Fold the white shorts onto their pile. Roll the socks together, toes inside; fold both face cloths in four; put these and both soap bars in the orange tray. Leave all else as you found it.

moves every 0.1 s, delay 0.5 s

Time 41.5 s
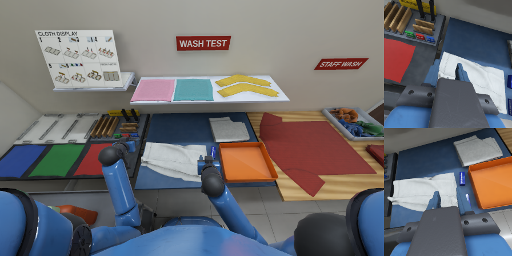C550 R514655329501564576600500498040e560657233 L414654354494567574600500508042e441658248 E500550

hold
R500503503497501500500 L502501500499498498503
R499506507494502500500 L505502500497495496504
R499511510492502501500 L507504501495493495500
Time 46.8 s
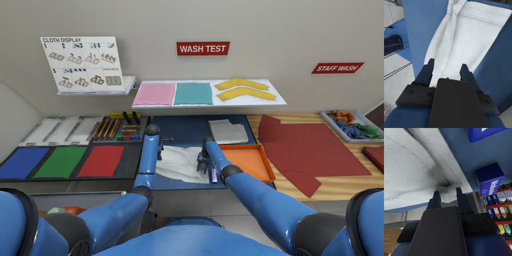C550 R513723337479582446593500465040e539638299 L445693355500600495502505600066e443650280 E500550

hold
R500500499500500500490
hold
hold
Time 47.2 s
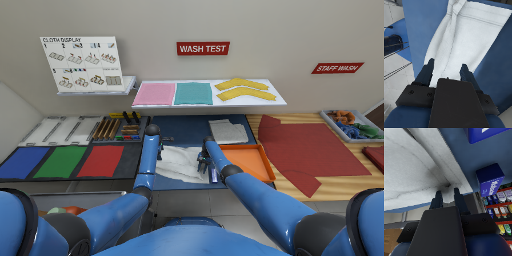C550 R513724337479582446593500464030e539638299 L445693355500600495502505600066e443650280 E500550

hold
hold
R500500500500500500492
R500499500500500500492
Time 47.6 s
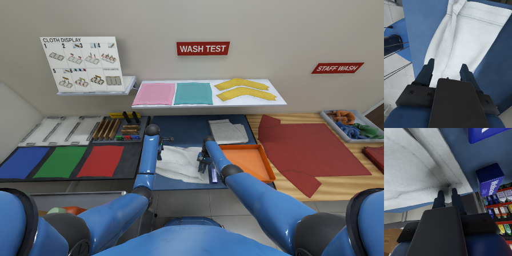C550 R513724337479582446593500464021e539638299 L445693355500600495502505600066e443650280 E500550

R500499500500500500495
hold
hold
hold
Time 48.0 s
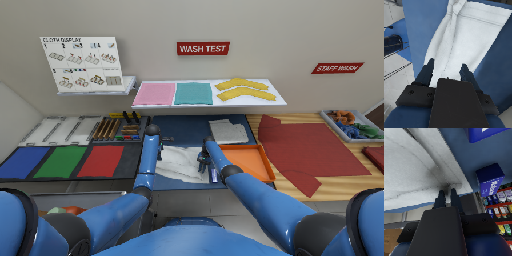C550 R513724337479582446593500464010e539638299 L445693355500600495502505600066e443650280 E500550

hold
hold
hold
hold
hold
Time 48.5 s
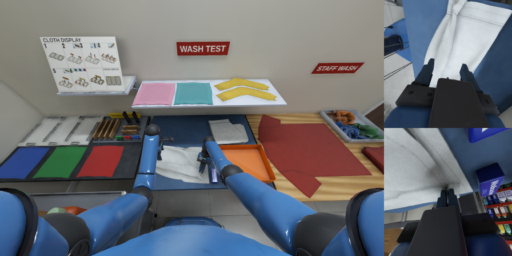C550 R513723337479582446593500464004e539638299 L445693355500600495502505600066e443650280 E500550

hold
R500499500503500499500
R500497499506499498500
R501495498509498497500
R502494498512497497500
R501493498513497496500
R502492499514497496500
R502491501515497496500
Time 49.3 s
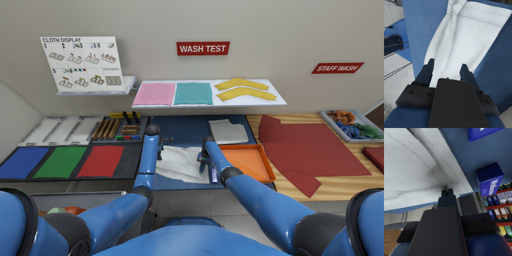C550 R513723337480584449593500464004e539639297 L445693355500600495502505600066e443650280 E500550

R502491501514497496500
R501490501514497495500
R501490502515498495500
R501490503515497496500
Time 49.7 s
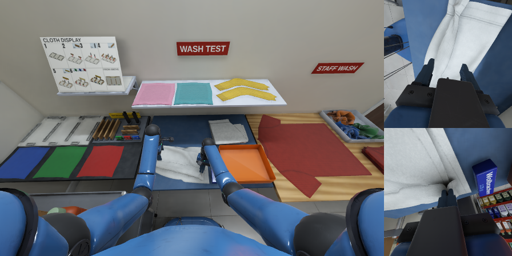C550 R513721336486592462595501468004e540648283 L445693355500600495502505600066e443650280 E500550

R502489503514497496500
R502489503514497496500
R501489503515497496500
R501488504515496497500
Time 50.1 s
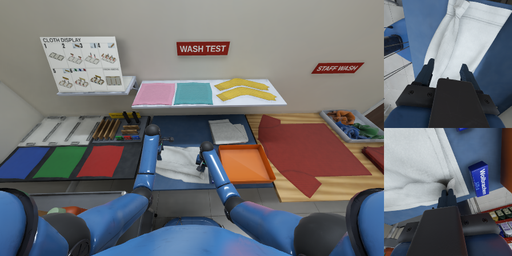C550 R514716337495599486596501473004e541653271 L445693355500600495502505600066e443650280 E500550

R501487505515496498500
R501486506515496499500
R501486506515496499500
R500486506515496498500
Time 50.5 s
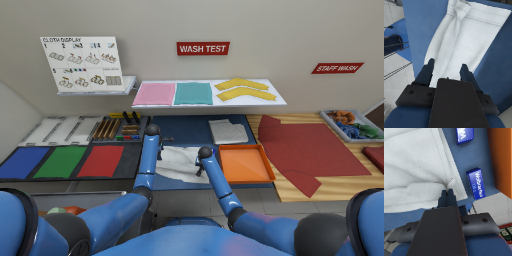C550 R514711338502600509597501477004e543656261 L445693355500600495502505600066e443650280 E500550

R500485507515496498500
R500484508515496498500
R501484508515497498500
R501484508515497498500
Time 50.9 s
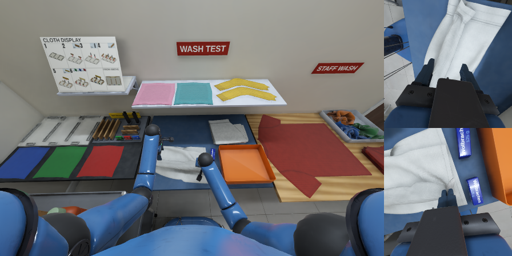C550 R515705341503595532599502483004e546657251 L445693355500600495502505600066e443650280 E500550

R500484508515496498500
R500484508514496499500
R500485508513497499500
R500488507511497499500
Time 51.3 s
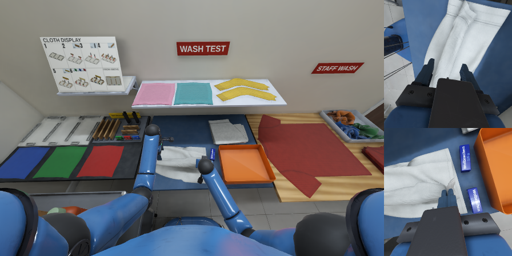C550 R515698344504585553599502490004e550657244 L445693355500600495502505600066e443650280 E500550

R500492504508498499500
R501495502504499499500
R500498501
hold
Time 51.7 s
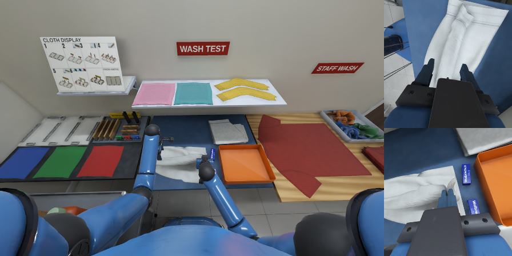C550 R515691348502571570600501495004e553657238 L445693355500600495502505600066e443650280 E500550

hold
hold
R501494505501500500500 L500498500501500500500
R501488510502500500500 L499497499502500500496
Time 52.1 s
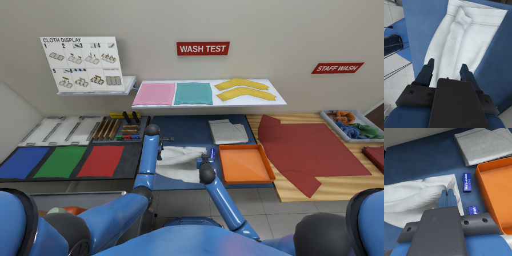C550 R515688350502564577600500498004e555657236 L445693355500600495502505600066e443650280 E500550

R500482516502500500500 L497496499503500500500
R500478521503500500500 L497494499503500500493
R500476525503500500500 L497493499503500500500
R500476527503500500500 L496493500503500500493
R500477529504500500500 L496493499503500500500
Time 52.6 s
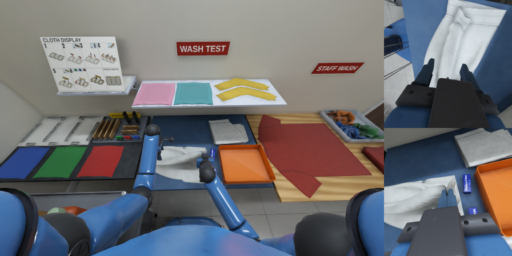C550 R515687351502563577600500498004e554657236 L445693355500600496502504600066e443650280 E500550

R499479529 L497493499503500500497
R500481530502500500500 L497493499503500500500
R499482531 L497493499503500500500
R499484532 L497493499503500500500
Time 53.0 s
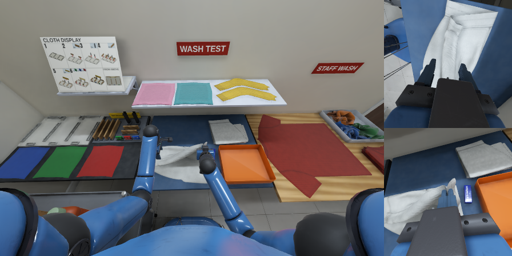C550 R515677361502560580600500498004e550657243 L443690355500600500502500600056e442651277 E500550

R499485532 L497494499503500500495
R498487531 L497495499
R499489529 L497495499502500500500
R499492523 L498495499
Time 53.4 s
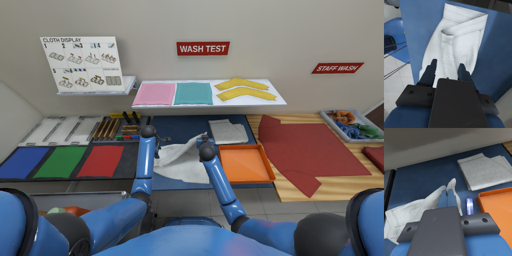C550 R515668375502557582600500498004e545657254 L442687354500600505502495600053e442652275 E500550

R499494517 L499496499501500500500
R499496508
R500498502
hold
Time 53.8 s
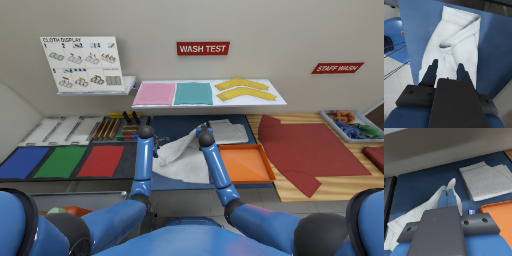C550 R515662389502557582600500498004e541654268 L440685354500600509502491600048e441653273 E500550

hold
R500500499
hold
hold
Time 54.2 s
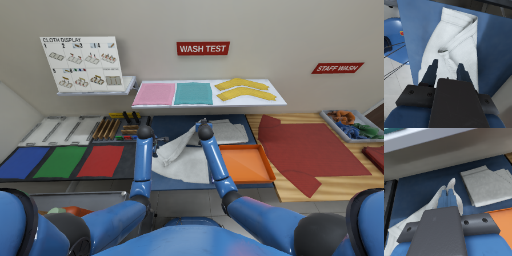C550 R514660395502557582600500498004e539651275 L440684354500599511502489599048e441653273 E500550

hold
hold
hold
hold
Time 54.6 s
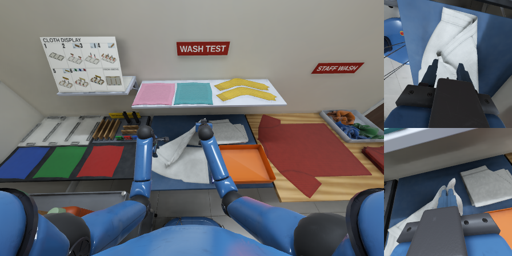C550 R514661395502557582600500498004e539651275 L440684354500599510502490599048e441653273 E500550

hold
hold
hold
hold
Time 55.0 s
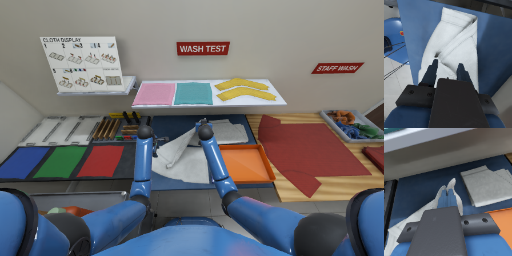C550 R514661395502557582600500498004e539651275 L440684354500599510502490599048e441653273 E500550

hold
hold
hold
hold
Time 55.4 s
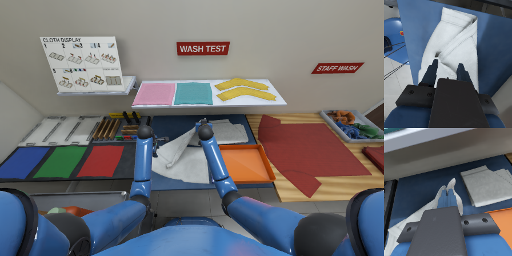C550 R514661395502557582600500498004e539651275 L440684354500599510502490599048e441653273 E500550

hold
L502502499498498500497
L505506499496496499500
L508510500494494499500
L510513499491491498500
L511516499490490498496
L511518499490490498496
L511519498489489498500
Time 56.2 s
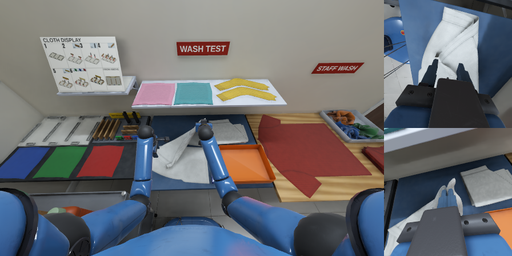C550 R514661395502557582600500498004e539651275 L441684354500600508500492600048e441653273 E500550

L510519497489489497500
L510521497490489497500
L509522498490489498497
L508522498490490498500
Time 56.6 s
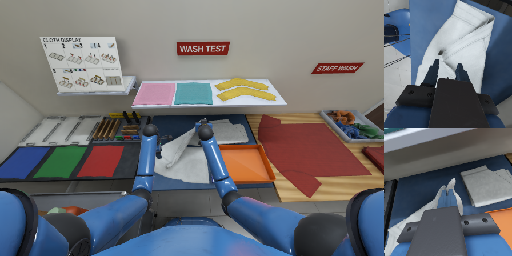C550 R514661395502557582600500498004e539651275 L445691353503600495486505599041e442651278 E500550

L507523497490490497500
L506525495491492497500
L505526493494496497500
L505526491496498497500
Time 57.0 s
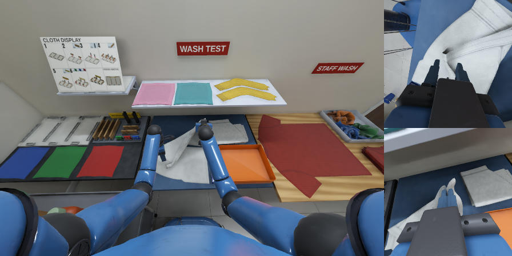C550 R514661395502557582600500498004e539651275 L450701352508597479470523593038e443648284 E500550

L504524491497498498500
L503519492498499499500
L503513494
L502506497
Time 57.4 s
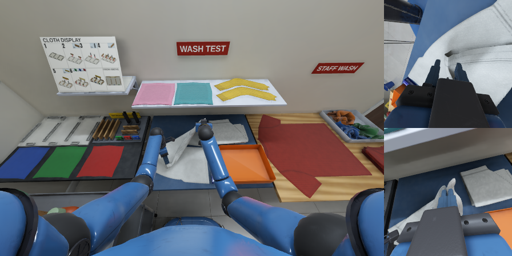C550 R514661395502557582600500498004e539651275 L453712350516593466460537583038e442645291 E500550

hold
hold
hold
hold
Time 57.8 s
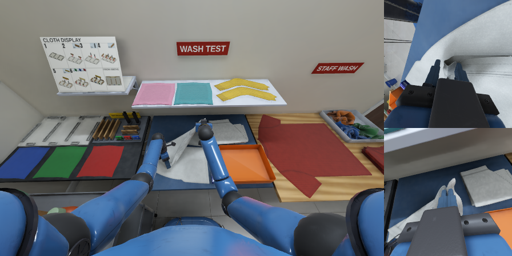C550 R514661395502557582600500498004e539651275 L454721347519591462459542581038e442644293 E500550

hold
hold
hold
hold
hold
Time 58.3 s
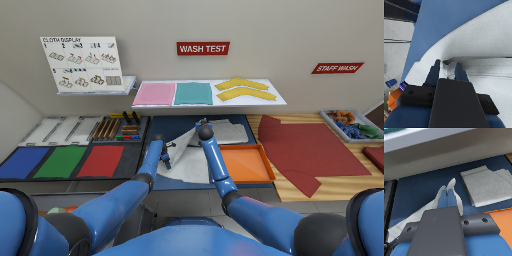C550 R514661395502557582600500498004e539651275 L455722347519591462459542581038e442644293 E500550

L500500499500500500462
hold
hold
hold
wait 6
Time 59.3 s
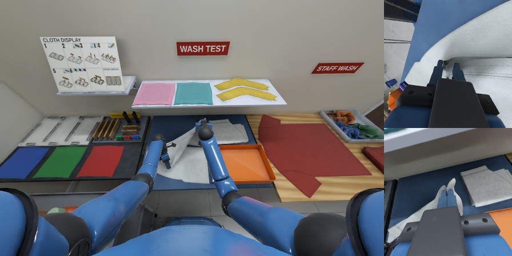C550 R514661395502557582600500498004e539651275 L454722346519591462459542581020e442644292 E500550

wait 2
L498493502502501501500
L494486505505503502500
L490481508507504503500
L487478510508505504500
L483479513509506504500
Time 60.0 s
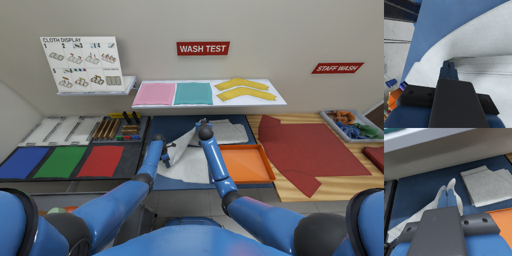C550 R514661395502557582600500498004e539651275 L454722346519591462459542581003e442644293 E500550

R499500498 L479480516510506504500
R498501497499500499500 L475482518511506504500
R498501497 L473484519511507504500
R498501496500500500500 L472484520512507504500
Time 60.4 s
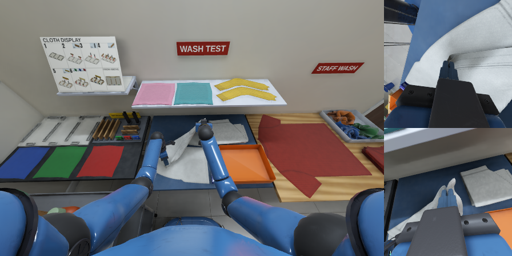C550 R514661395502557582600500498004e539651275 L451716349514594469462534586003e442646289 E500550

R499502495 L472484522512507504500
R499501496 L474485522512507504500
R499501496 L475484523512506503500
R499502495 L476484523513506502500
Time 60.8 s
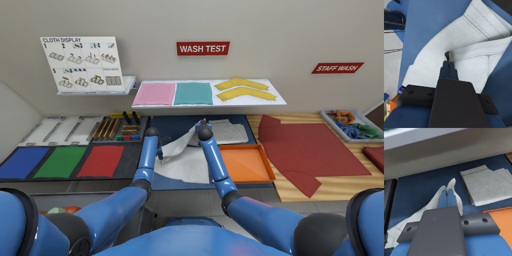C550 R514661394502558582600499498004e538651275 L441707357506598484469517593003e441647286 E500550

R499502495 L477483523513507502500
R499502496 L478484523513507502500
R499501496 L478484525513507502500
R499501495 L480485524512506502500
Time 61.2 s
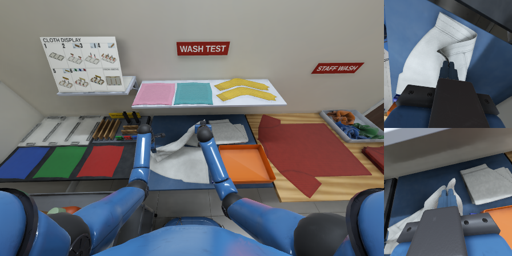C550 R513662393502558582600500498004e539652274 L429700367500600502479498598003e438647286 E500550

R500501495 L482486522511506502500
R500501497 L485488518509505501500
R500501498 L490492512507503501500
L495496506
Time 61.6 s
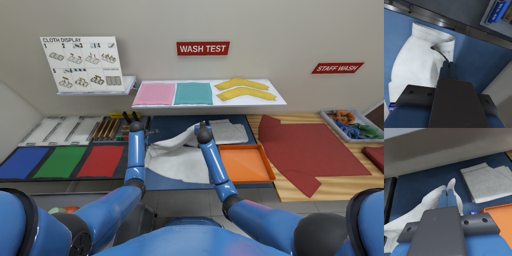C550 R513663391502558582600500498004e539652272 L419693377499598521489479597003e435647287 E500550

hold
R501499499 L500499500501500500500
hold
hold
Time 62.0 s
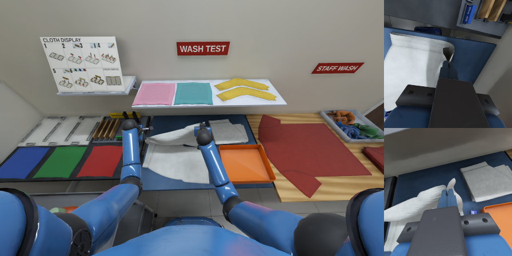C550 R512663389502558582600500498004e539653270 L412688386500593535498465593003e431645289 E500550

hold
hold
hold
hold
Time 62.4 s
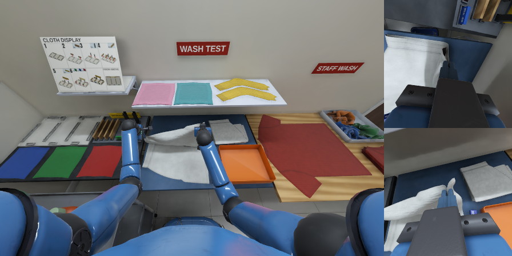C550 R513664389502558582600500498004e539653270 L411687387499593538498462593003e431645289 E500550

hold
hold
hold
hold
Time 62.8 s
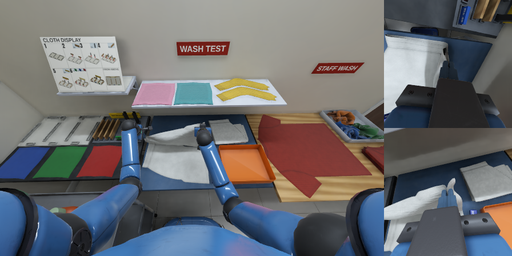C550 R513664389502558582600500498004e540653270 L411687387499593538498462593003e431645289 E500550

hold
hold
hold
hold
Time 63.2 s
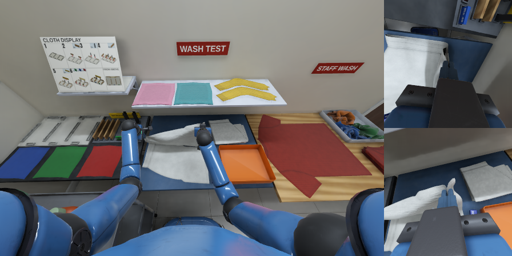C550 R513664389502558582600500498004e539653270 L411687387499593538498462593003e431645289 E500550

hold
hold
R500500493503499500500 L500500497503500500500
R500500486506499500500 L500500494506500500500
